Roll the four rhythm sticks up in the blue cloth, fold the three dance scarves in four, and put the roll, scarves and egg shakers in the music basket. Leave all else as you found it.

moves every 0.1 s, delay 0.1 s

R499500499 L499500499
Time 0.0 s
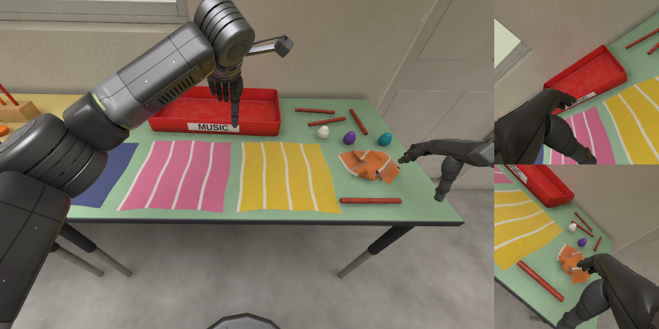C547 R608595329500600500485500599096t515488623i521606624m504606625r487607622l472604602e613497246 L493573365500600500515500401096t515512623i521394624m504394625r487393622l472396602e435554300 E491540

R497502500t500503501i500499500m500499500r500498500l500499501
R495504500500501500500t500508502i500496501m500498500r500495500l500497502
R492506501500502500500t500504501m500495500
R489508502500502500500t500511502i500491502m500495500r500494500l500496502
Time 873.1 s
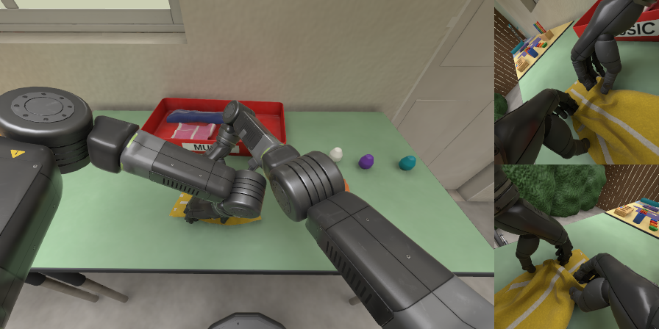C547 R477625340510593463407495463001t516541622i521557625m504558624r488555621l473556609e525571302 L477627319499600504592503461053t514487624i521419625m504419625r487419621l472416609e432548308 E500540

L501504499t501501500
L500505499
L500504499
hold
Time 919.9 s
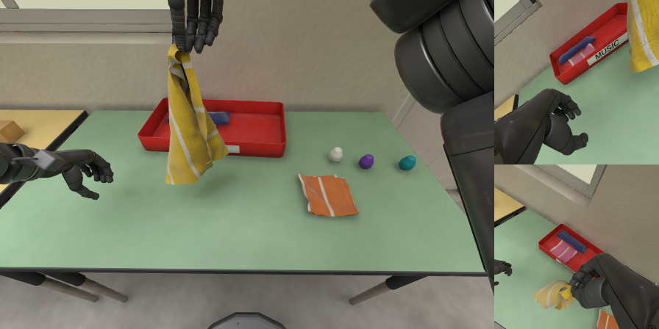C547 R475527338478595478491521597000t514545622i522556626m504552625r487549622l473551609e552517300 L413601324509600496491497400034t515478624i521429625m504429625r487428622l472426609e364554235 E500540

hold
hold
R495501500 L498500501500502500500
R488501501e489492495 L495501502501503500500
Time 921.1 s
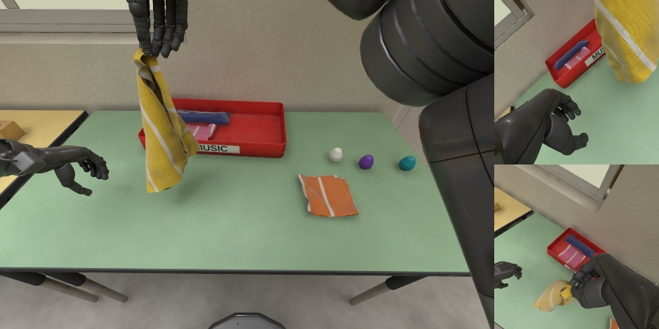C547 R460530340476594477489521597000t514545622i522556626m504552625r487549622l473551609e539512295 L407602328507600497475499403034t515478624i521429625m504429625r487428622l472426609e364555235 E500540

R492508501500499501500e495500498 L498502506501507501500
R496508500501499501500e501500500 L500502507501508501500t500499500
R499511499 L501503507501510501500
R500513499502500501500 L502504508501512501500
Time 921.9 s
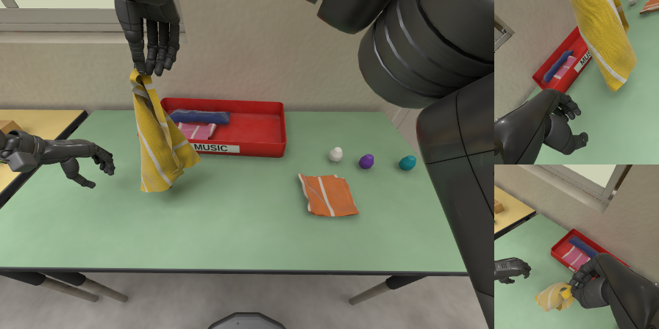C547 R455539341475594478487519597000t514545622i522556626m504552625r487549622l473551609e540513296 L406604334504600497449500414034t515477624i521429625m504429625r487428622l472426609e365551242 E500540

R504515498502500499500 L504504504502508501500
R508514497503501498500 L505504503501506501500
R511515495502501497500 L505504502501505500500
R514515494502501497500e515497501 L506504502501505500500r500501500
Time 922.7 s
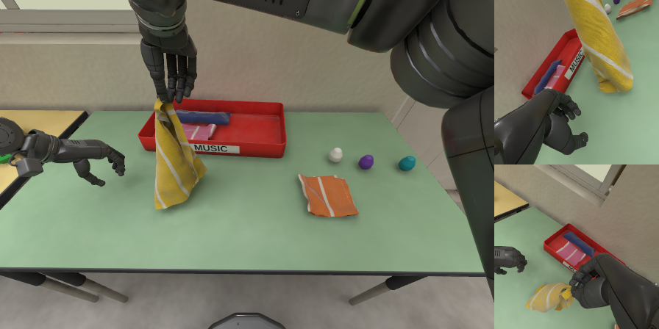C547 R462551339480597485489513598000t514545622i522556626m504552625r487549622l473551609e550515299 L410608337501600500434501425033t515477624i521429625m504429625r487429622l472426609e367550248 E500540

R516515494502501497500 L506503501501505501500
R516515494502500498500 L507503500501504501500
R515514495502500498500 L508503500501503500500
R514514495501500498500 L508503501500503500500
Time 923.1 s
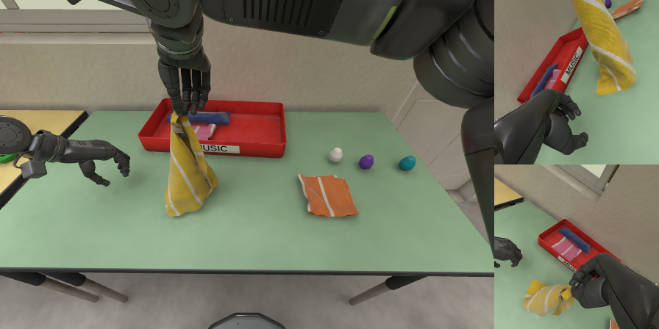C547 R469557337484598488490511599000t514545622i522556626m504552625r487549622l473551609e557515299 L412609338501600501429502430033t515477624i521429625m504430625r487429622l472426609e367550250 E500540

R514514495501500498500 L508503501500503500500
R514514495501500498500 L509503501500503500500
R514514495502501498500e511498498 L510502500500503500500
R514515495502501497500 L510502500500503500500
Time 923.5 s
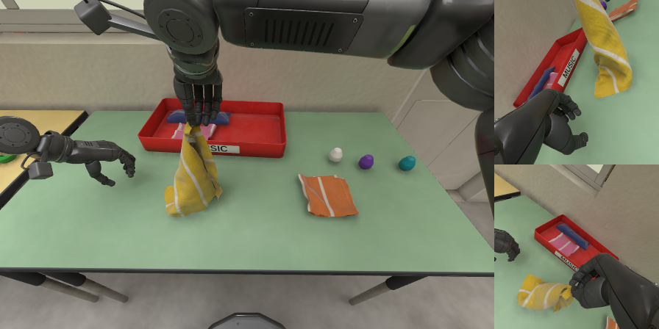C547 R474562335486599490490509599000t514545622i522556626m504552625r487549622l473551609e562516300 L415610338501600501426502433033t515477624i521429625m504430625r487429622l472426609e368549252 E500540

R514514495 L509502500500503500500e502497506
R514514495501500498500 L510502501500503500500e503495508
R514513496501500498500 L510502501500503500500
R512512495501500498500 L509502500500503500500
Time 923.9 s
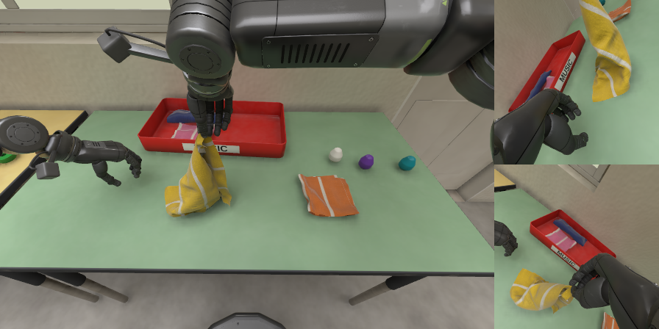C547 R479568333489599492491507599000t514545622i522556626m504552625r487549622l473551609e566516299 L418611339501600501423502436033t515477624i521429625m504430625r487429622l472426609e369548255 E500540

R509509496501500499500 L507501499
R507507497501500499500 L506500499500501500500
R505504498
R503502499
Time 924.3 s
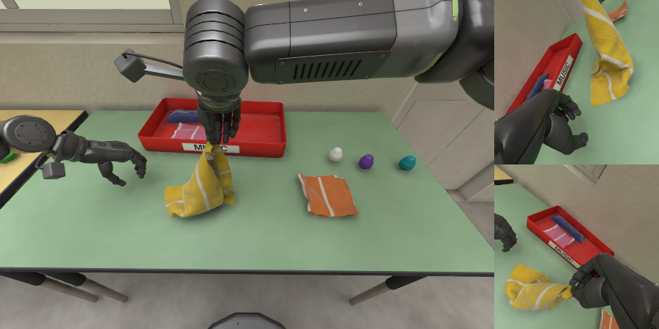C547 R483572332492599494491506599000t513545622i522556626m504552625r487549622l473551609e569517299 L421611339501600501421502438033t515477624i521429625m504430625r487429622l472426609e370548256 E500540

hold
hold
hold
hold
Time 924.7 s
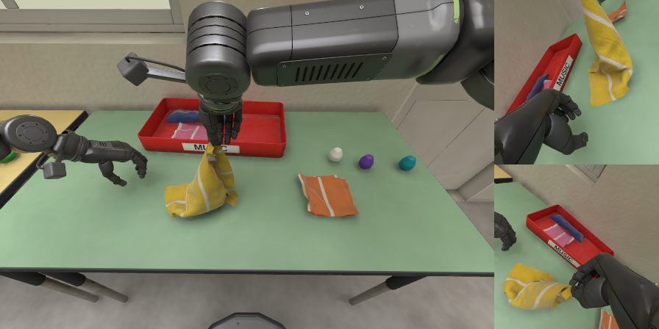C547 R484572332492599494492506599000t513545622i522556626m504552625r487549622l473551609e569517299 L422611339501600501421502438033t515477624i521429625m504430625r487429622l472426609e370548256 E500540

hold
L508503500501503500500l500501500
L515505501501505500500t500499500
L522507502500507500500t500495499i500502500m500501500
L524507503500508500500t500499500i500501500r500501500l500501500
L526509503500509500500t500496500i500502500
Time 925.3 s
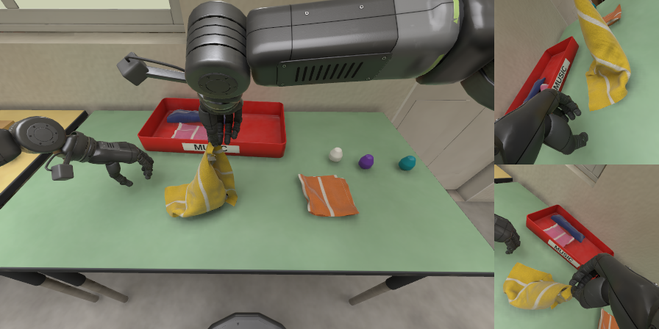C547 R484572332492599494492506599000t513545622i522556626m504552625r487549622l473551609e569517299 L427613340502600501417502444030t515475624i521430625m504430625r487429622l472427609e372548262 E500540

L526509502500509500500t500501500i501500500l500501500
L525510502500510500500r500501500e511498520
L523509502501510500500t500501500l500501500
L519509501501510500500i500501500m500501500
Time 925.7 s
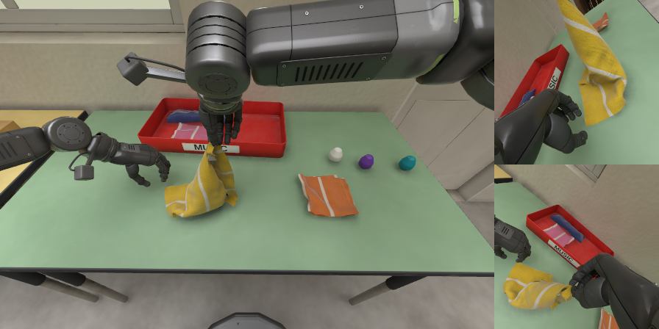C547 R484572332492599494492506599000t513545622i522556626m504552625r487549622l473551609e569517299 L436616341502600501411502454029t515475624i521431625m504430625r487430622l472428609e375548268 E500540

L515510500500509500500t500501500i499500500m500499500
L511510500500508500500t500496500i499502500m500501500
L508509500501507500500t500501500i500499500m500499500
L506509499t500496500i500502500m500501500
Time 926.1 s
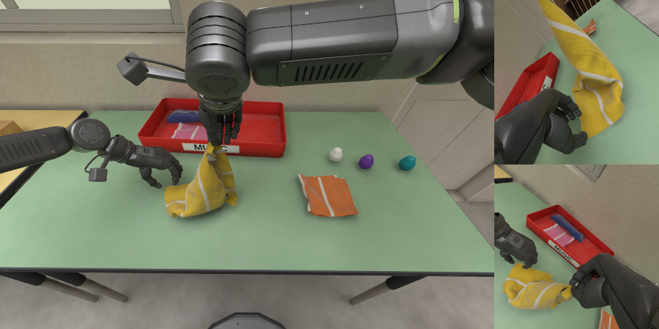C547 R484572332492599494492506599000t513545622i522556626m504552625r487549622l473551609e569517299 L443620341502600501406502466029t515475624i521431625m504430625r487431622l472429609e378549274 E500540

L505509499t500501500i501500500
L505510499
L504509500500500500500i500499500
L503508500
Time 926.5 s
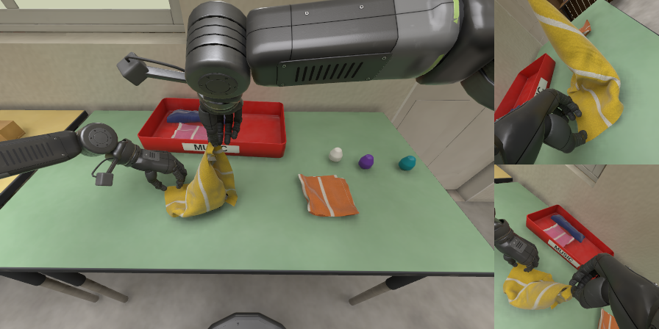C547 R484572332492599494492506599000t513545622i522556626m504552625r487549622l473551609e569517299 L445624341502600502405502469027t515474624i521432625m504431625r487431622l472429609e379551275 E500540

L502507499
L501506499
L501504499
hold
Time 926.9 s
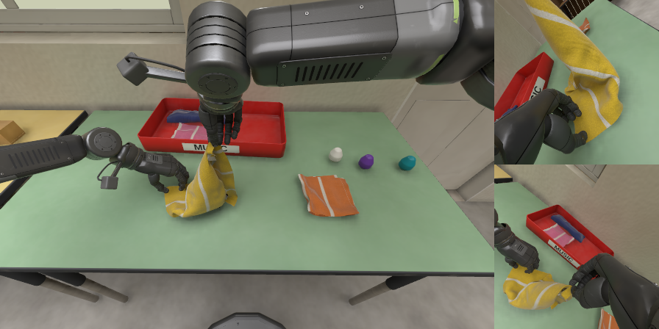C547 R484572332492599494492506599000t513545622i522556626m504552625r487549622l473551609e569517299 L445627341502600501405502469028t515474624i521431625m504431625r487431622l472429609e380553276 E500540

L501501499
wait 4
L500502499
L500503499
L500504500
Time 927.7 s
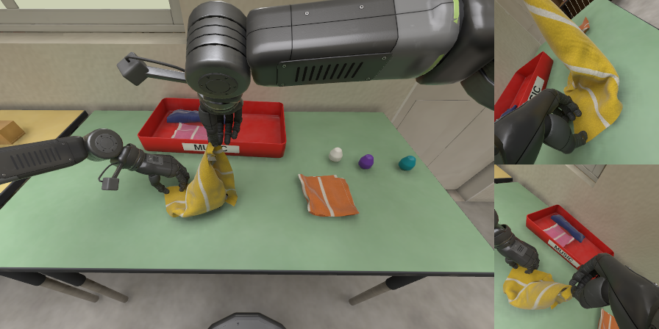C547 R484572332492599494492506599000t513545622i522556626m504552625r487549622l473551609e569517299 L445628341502600501405502470028t515474624i521431625m504431625r487431622l472429609e380553276 E500540

L501505500
L501505499
hold
hold
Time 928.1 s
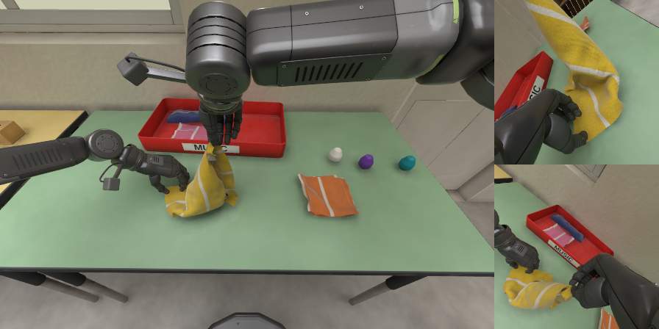C547 R484572332492599494492506599000t513545622i522556626m504552625r487549622l473551609e569517299 L445628342502600502405502469028t516475624i521431625m504431625r487431622l472429609e380553277 E500540

L500504499t499500501
Lt499499500i500501500r500504500l500504500
Lt500495500i500503500m500501500r500506500l500506500
Lt500495499m500502500r500506500
Lt500496500
Lr500503500l500503500
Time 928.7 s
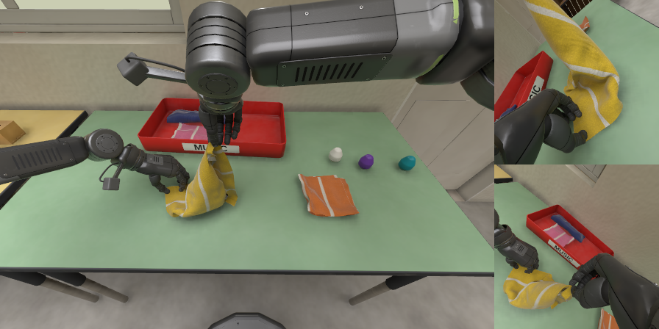C547 R484572332492599494492506599000t513545622i522556626m504552625r487549622l473551609e569517299 L445628342501600502405502469024t515472624i521434625m504432625r487436622l472434609e380553277 E500540

Lt499500500m500501500
Li500501500m500501500r500502500
Lt500501500
Lr500498500l500498500
L500505498500500499500
Lt500496500i500502500m500501500r500501500l500501500
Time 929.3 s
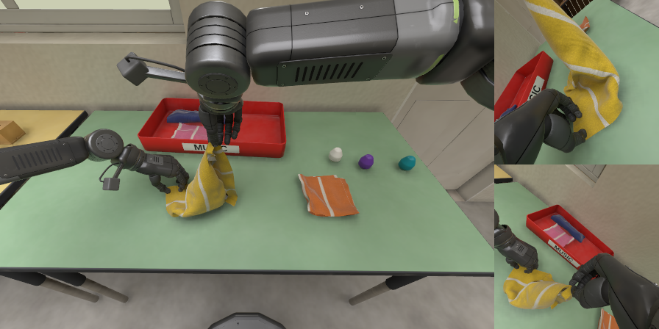C547 R484572332492599494492506599000t513545622i522556626m504552625r487549622l473551609e569517299 L445628342502600502405502469022t515471624i521435625m504434625r487438622l472436609e380553277 E500540

L500505498500500498500r500502500
Li500503500
Lt501496499i500503499m500502500r500502500l500502500
L501505499500501499500l500502500
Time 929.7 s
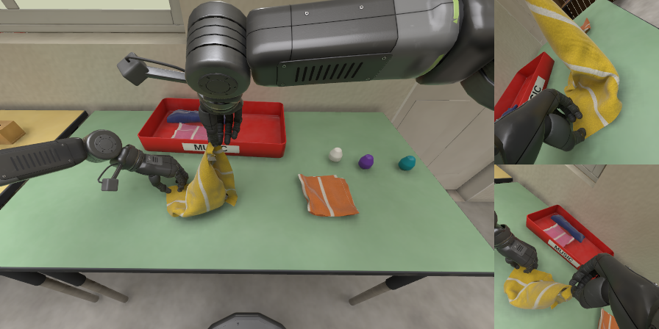C547 R484572332492599494492506599000t513545622i522556626m504552625r487549622l473551609e569517299 L445628342503600502405504469017t515468624i521438625m504435625r487440622l472437609e380554276 E500540

Lr500502500
Lt500498500
hold
Lt500498500m500501500
Lt501494499i500503500m500502500
L500503499500500499500t501492498i500504499m500503499l500501500
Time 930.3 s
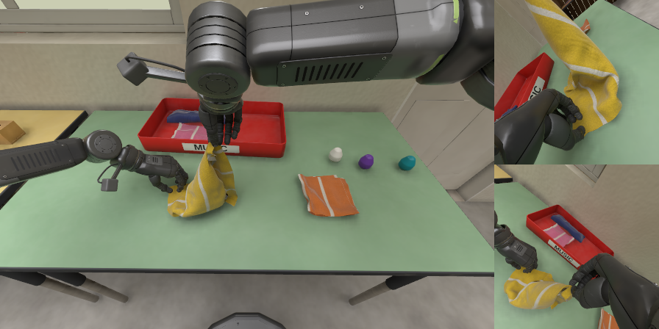C547 R484572332492599494492506599000t513545622i522556626m504552625r487549622l473551609e569517299 L445628342504600502405505470011t515465623i521439624m504437625r487442622l472439609e380554276 E500540

Li500504499r500501500
L500503498501500499500t500495498i500504499m500502499r500502500l500502500
L500503498501500499500t500497499m500502500
L500503498500500499500
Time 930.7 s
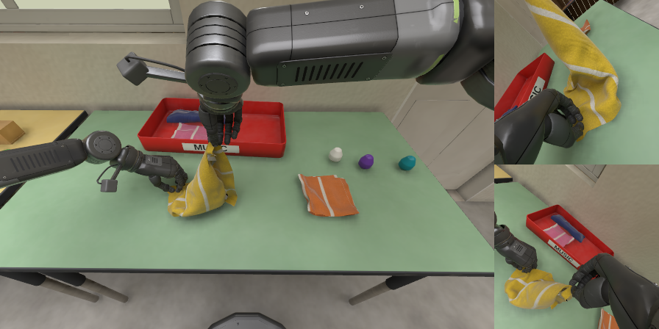C547 R484572332492599494492506599000t513545622i522556626m504552625r487549622l473551609e569517299 L445628342505600503405506470001t516458621i521443623m504440624r487442622l472440609e379555276 E500540

L500503499500500499500l500501500
L500503499500500499500t500498500i500501500m500501500r500501500
Ll500501500
L500504499l500501500
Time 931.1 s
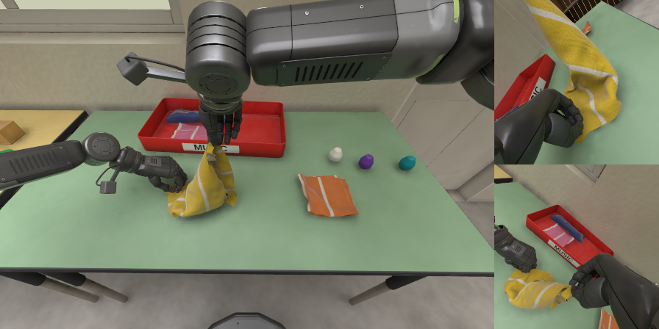C547 R484572332492599494492506599000t513545622i522556626m504552625r487549622l473551609e569517299 L445628342507600503405508470000t516457621i521445623m504441624r487444622l472442609e379556275 E500540

Lt500498499i500502499m500501500r500501500l500501500
Ll500501500
Li500502500
hold
Lt500498500
Lt501497499m500501500
L500503499t501496499i500502499
Lt501495499m500502500r500501500l500501500
hold
L500502498
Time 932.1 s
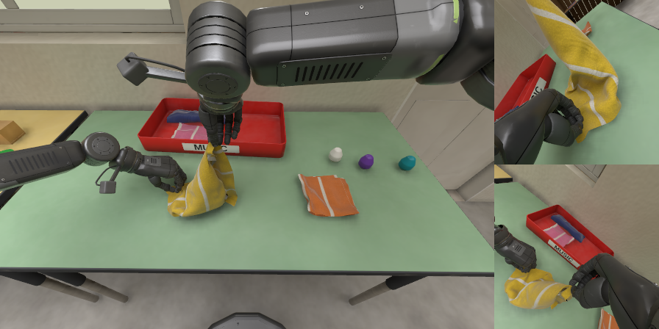C547 R484572332492599494492506599000t513545622i522556626m504552625r487549622l473551609e569517299 L445628342508600503405508470000t516456621i521446623m504443624r487445622l472443609e379556275 E500540

Li499503500r500501500l500501500
Li499504499m500501500
Lt501496498r500501500l500501500
Lt501495498m500501500r500501500l500501500
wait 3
L500501499
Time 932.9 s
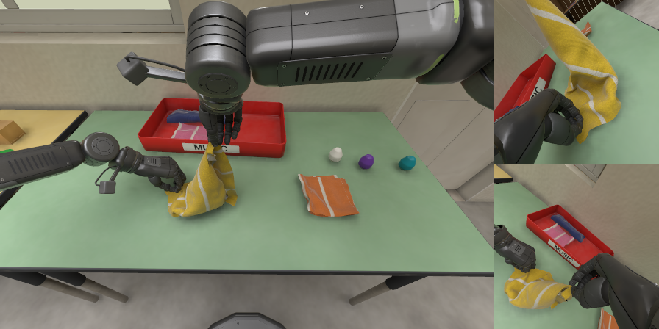C547 R484572332492599494492506599000t513545622i522556626m504552625r487549622l473551609e569517299 L445628341508600503405508470000t515455621i520446624m504445624r487447622l472445609e379556275 E500540

hold
hold
L501500500
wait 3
L501500499i500505499
L501499499
L500498499t500505503i500500501m500501501r500504500l500504500
L500498499t500504503i500502501m500502502r500505500l500505500
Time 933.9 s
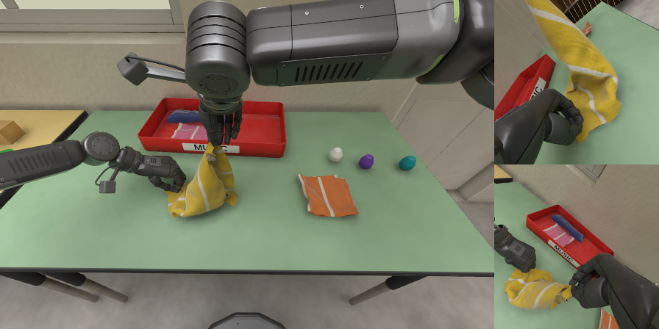C547 R484572332492599494492506599000t513545622i522556626m504552625r487549622l473551609e569517299 L445628341507600503405508470000t515455621i521446624m504445624r487447622l473445609e379555275 E500540

Li500503501r500505500l500505500
Lt501498501i500505500m500504500
Lt501496501i500506499m500506500
L501499499t501495500i500506498
